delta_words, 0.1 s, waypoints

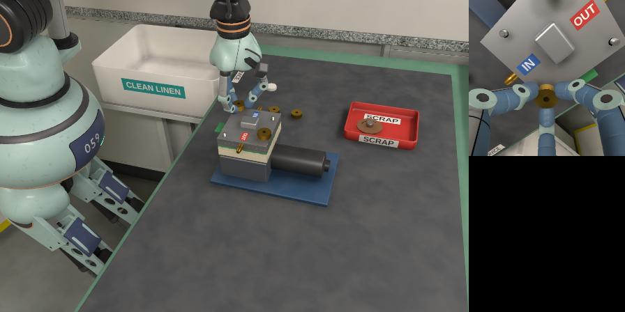R -18 469 701, 0 100 0, -100 0 1, 19, tips 0 -18 146, 15 8 146, -15 9 146. Base. Camera 603, -4 66 75, 100 6 0

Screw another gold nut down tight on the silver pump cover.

R up 1 away 1 ccw 2 close 14t500504499i495497498m505496498 B500500500
